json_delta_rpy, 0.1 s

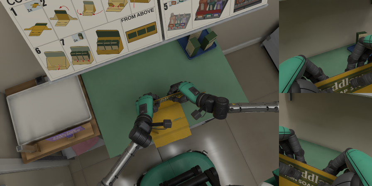R 495 -54 163, 17 50 -85, 98 0 20, 0, tips 17 41 123, 21 54 125, 6 52 124, -12 49 121, -27 49 109. L 501 7 163, 8 -54 -84, -98 13 -17, 0, tips 16 -42 123, 21 -53 126, 4 -51 124, -13 -49 122, -28 -50 109. Base. Camera 327 168 1134, 24 -11 -97, -42 -91 0

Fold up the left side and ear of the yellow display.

{"right": {"position": {"x": -0.2, "y": -1.4, "z": 1.1}, "rotation": {"roll": 0.0, "pitch": 0.1, "yaw": -0.2}, "index": {"index_x": -0.3, "index_y": 0.9, "index_z": 0.2}, "little": {"little_x": -0.1, "little_y": 1.5, "little_z": 0.0}}, "left": {"position": {"x": 0.1, "y": -0.2, "z": -0.7}}}
